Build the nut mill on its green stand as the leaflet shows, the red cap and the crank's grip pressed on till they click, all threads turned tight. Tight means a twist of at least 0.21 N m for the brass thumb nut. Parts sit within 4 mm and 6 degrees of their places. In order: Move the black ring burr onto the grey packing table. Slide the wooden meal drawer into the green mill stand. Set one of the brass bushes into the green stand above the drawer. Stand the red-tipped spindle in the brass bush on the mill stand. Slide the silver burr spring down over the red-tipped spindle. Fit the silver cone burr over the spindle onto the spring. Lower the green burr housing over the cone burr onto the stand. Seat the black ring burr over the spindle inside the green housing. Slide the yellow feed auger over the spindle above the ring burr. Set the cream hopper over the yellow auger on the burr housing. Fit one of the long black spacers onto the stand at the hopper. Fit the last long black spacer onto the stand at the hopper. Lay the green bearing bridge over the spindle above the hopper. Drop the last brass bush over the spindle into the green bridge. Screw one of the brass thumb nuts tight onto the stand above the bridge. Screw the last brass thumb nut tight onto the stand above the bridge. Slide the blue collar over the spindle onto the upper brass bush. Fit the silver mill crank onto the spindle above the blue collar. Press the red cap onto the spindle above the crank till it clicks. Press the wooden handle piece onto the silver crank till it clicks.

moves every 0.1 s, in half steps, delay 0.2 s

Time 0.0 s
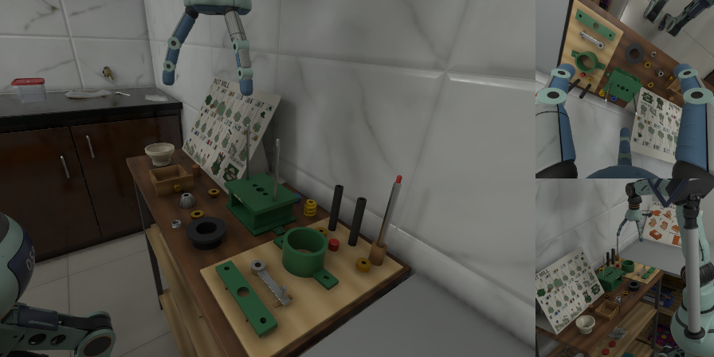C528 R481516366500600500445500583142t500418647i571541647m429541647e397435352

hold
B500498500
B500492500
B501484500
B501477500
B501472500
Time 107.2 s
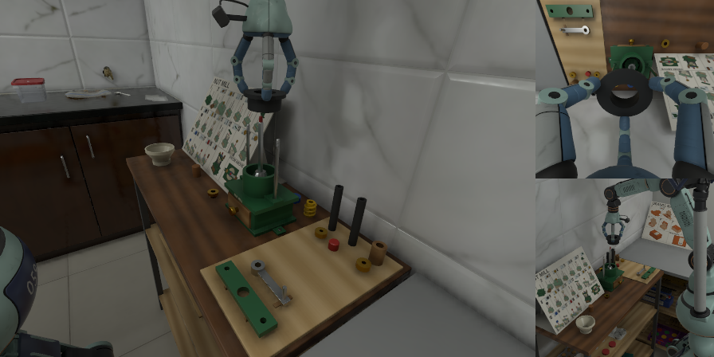C528 R498523392500600499494501600077t500453646i540523646m460523646e428436348

R500570502
R500574500
R500578498
R498576498
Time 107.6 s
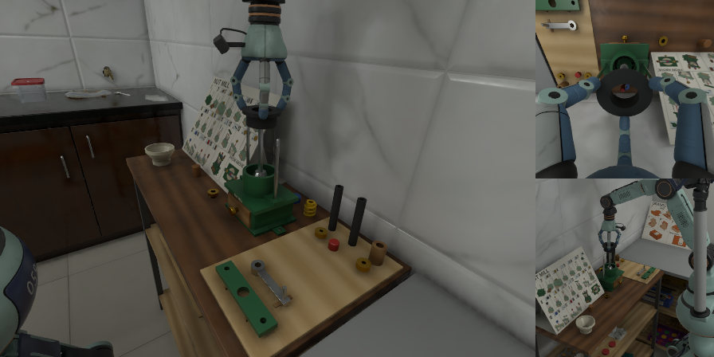C528 R497537395500600500494500600077t500453646i540523646m460523646e432440351

R498572498
R500556498
R500538498
R498518500
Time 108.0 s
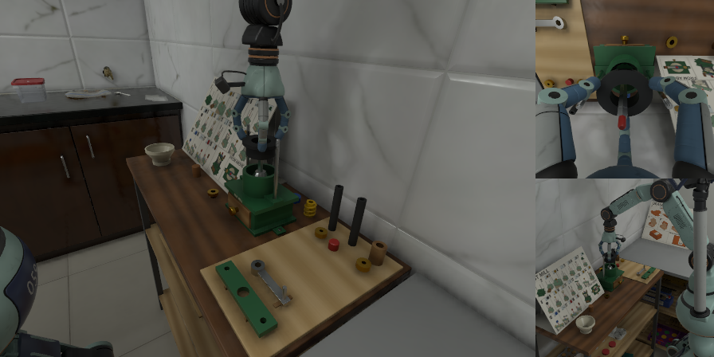C528 R497553395500600500494500600077t500453646i540523646m460523646e437444354

R498504500
hold
Rt500513498i484492496m516492496
R502502500t500512498i488494497m512495497
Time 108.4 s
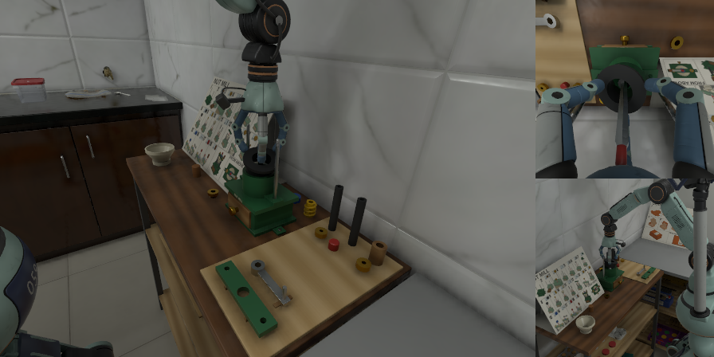C528 R497557394500600500494500600045t500467644i525513643m475513643e438445354

Rt500498503i503503505m497503505
R500500500t500497504i505504506m495503506
Rt500498503i504503505m496502505
R500500500i499499502m501499502
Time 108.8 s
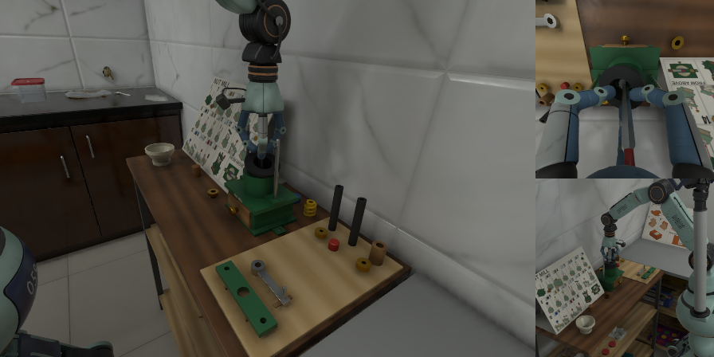C528 R497557395500600500494500600030t500473645i518510644m482510644e438445354

Rt500504500i497498500m503498500
Rt500504500i496497500m504498500
Rt500504500i495497500m505497500
Rt500504500
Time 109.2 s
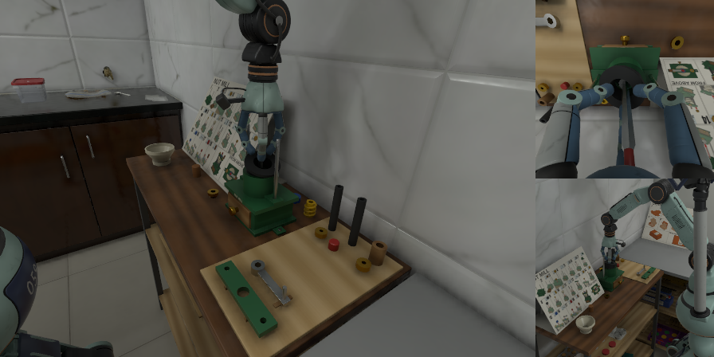C528 R497557394500600500494500600029t500475646i518511647m482510647e438445354

Rt500504501i495497500m505497500
Rt500504501i495497500m505497500
Rt500505500i495497500m505497500
Rt500506500i497499500m505497500
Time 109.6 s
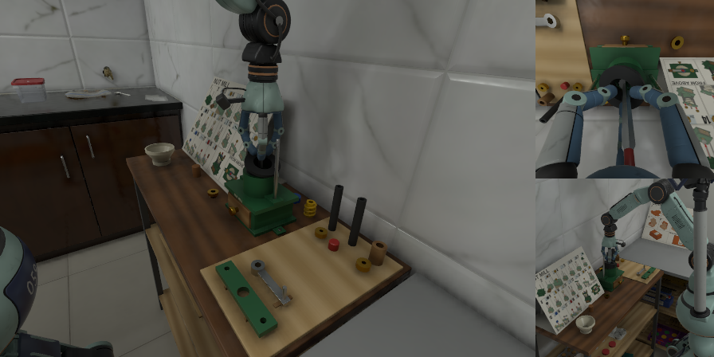C528 R497557394500600500494500600016t500481647i513507647m487507647e438445354

Rt500506499i499500499m501500499
Rt500505500
Rt500505500m500501499
Rt500504498i491495496m510495496
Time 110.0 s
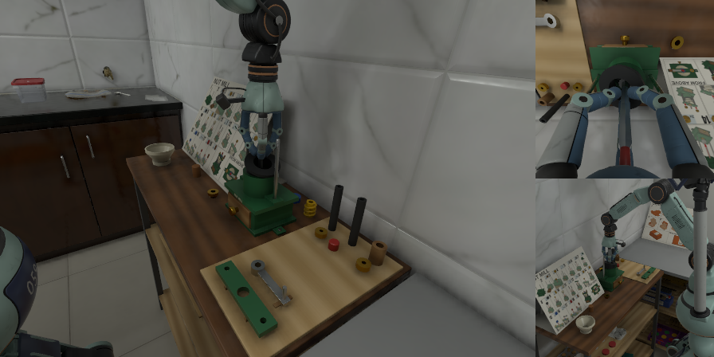C528 R497557395500600500494500600011t500487647i512506647m489506647e438445354

Rt500502499i494497498m506496498
Rt500499500i500499500m500499500
Rt500497500i503502500m497502500
Rt500495500i504503500m496503500
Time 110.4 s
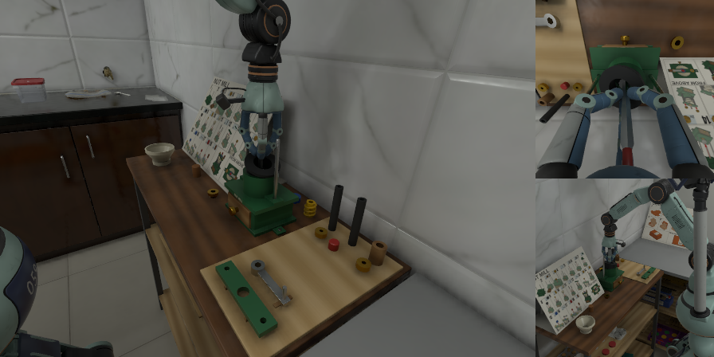C528 R497557394500600500494500600009t500488647i512506647m489506647e438445354

Rt500491500i508506500m492505500
Rt500486500i512508500m488508500
Ri510506500
Rm494504499
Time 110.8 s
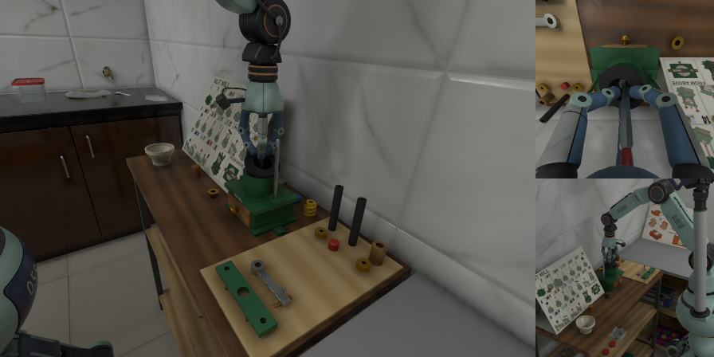C528 R497557394500600500494500600024t500480647i517510647m483509647e438445354

Ri502501500
hold
R500500500500504500500
R500500500500512500500
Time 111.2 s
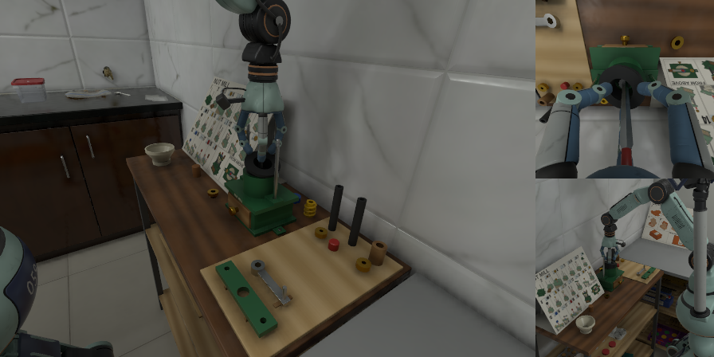C528 R497557394500600500494500600042t500471647i525515647m475515646e438445354

R500500500500520500500
R500500500500520500500
R502500500500516500500
hold
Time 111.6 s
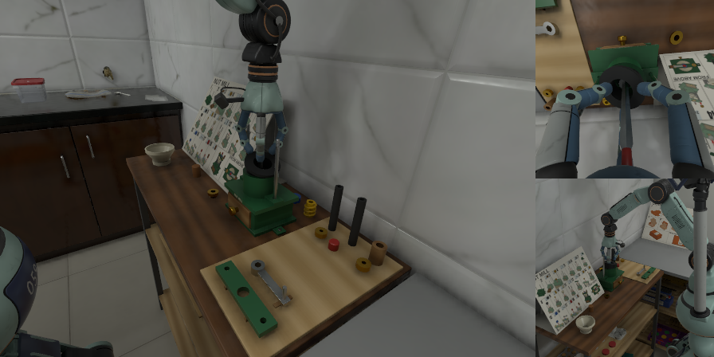C528 R497557394500600500507500600042t500471647i525514647m475515646e438445354

hold
hold
R498502502
R497506504
R497510504
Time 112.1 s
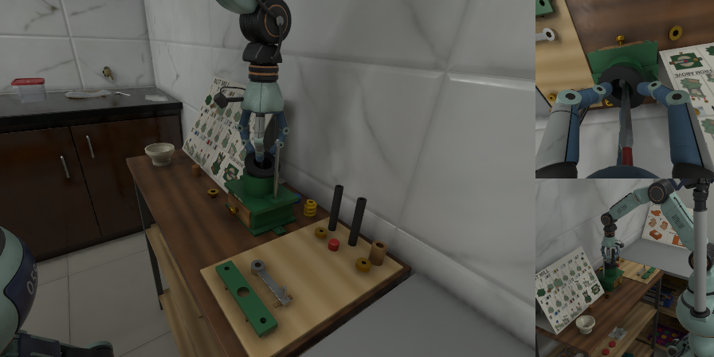C528 R498557395500600500509500600042t500471647i525514647m475515646e438445355

R497514504i501501500
R497514504i502502501
hold
hold
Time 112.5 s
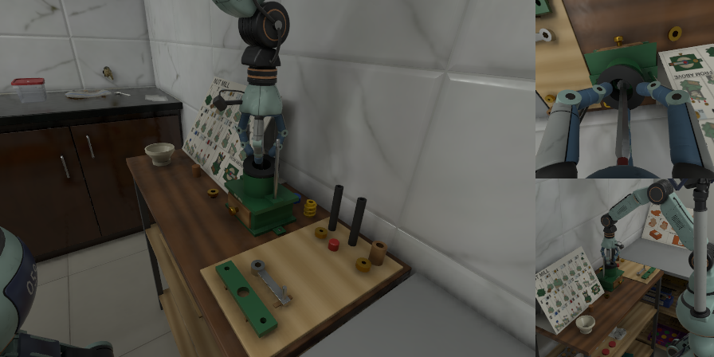C528 R497559395500600500509500600042t500471647i525514646m475515646e438446355

R500500500
hold
hold
R500496500
R500482500
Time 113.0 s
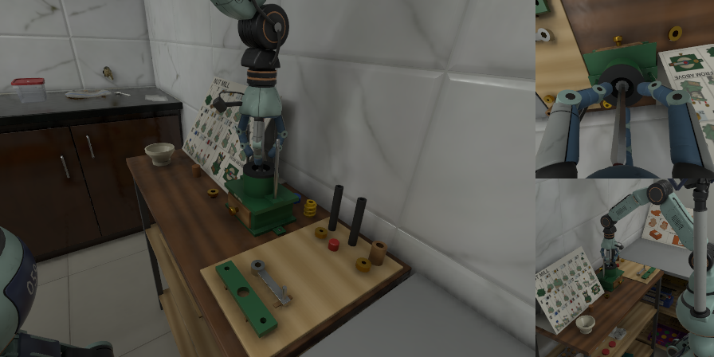C528 R497559396500600500509500600042t500471647i525515647m475515646e438446355

R500462500
R500434500
R500410500500498500500t500503500i497498500m503498501
R506400499500490500500t500505498i495497498m504497498
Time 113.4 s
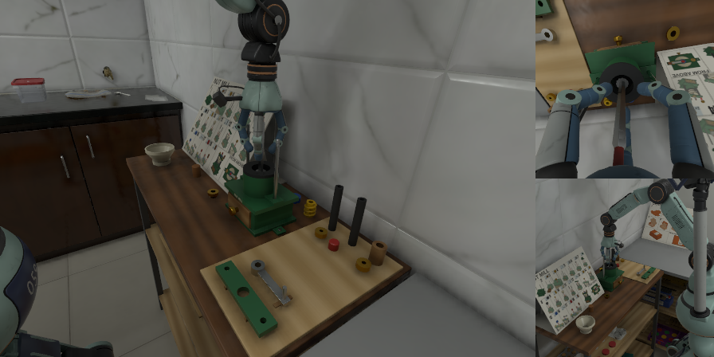C528 R497553396500600500509500600042t500471647i525515647m475515646e435443353

R515400499500480500500t500503500i497498500m502498500
R529426499500462502500t500505498i494496498m506497498
R540454502500444502500t500499501i501500501m499501501
R551480502500428500500m499501501
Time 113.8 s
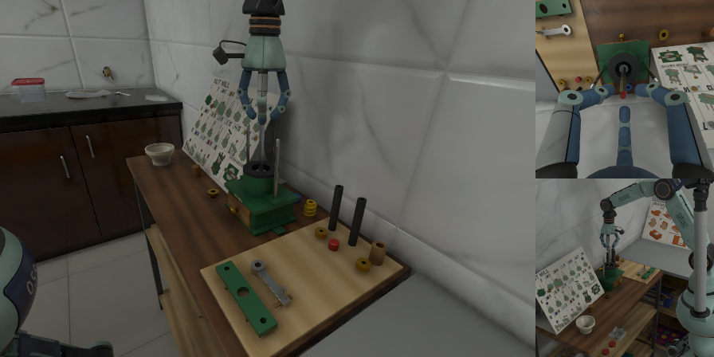C528 R499532395501600500498500600034t500475646i521512646m478512646e432439350

R555498499500420500500t500498501m498501501
R553510498500418500500i501501500
R551524500500422498500
R545550501500436498500
